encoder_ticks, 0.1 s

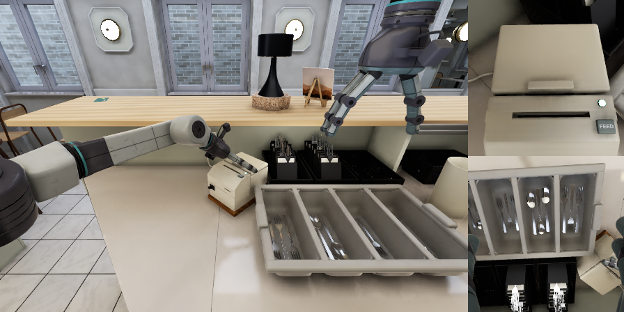R joints 159 38 -129 77 -48 105 118, 511 -244 399, 0 0 -100, 0 100 0, 126, tips 0 -75 146, 12 74 147, -12 74 147. L joints 109 20 -106 55 -60 39 -113, 807 -6 171, 53 -53 -67, -74 -67 -5, 126, tips 0 101 126, 12 -102 129, -12 -102 129. Torso joints 231. Camera 173 -1 518, 88 0 -47, 0 -100 0
3856,2480,584,2920,1500,3248,3395,126,0,-75,146,12,74,147,-12,74,147,3292,2279,836,2676,1367,2492,759,126,0,101,126,12,-102,129,-12,-102,129,231

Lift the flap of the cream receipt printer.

3856,2480,584,2920,1500,3248,3395,126,0,-75,146,12,74,147,-12,74,147,3292,2280,836,2677,1367,2492,759,126,0,102,126,12,-102,129,-12,-102,129,231
